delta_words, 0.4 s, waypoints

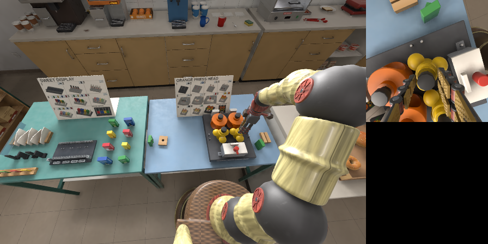R 373 759 436, 0 100 0, -26 0 -97, 45. Base. Camera 926, 0 84 54, 100 0 0

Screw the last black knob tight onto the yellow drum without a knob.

R right 0 ccw 13 close 20 B500500500
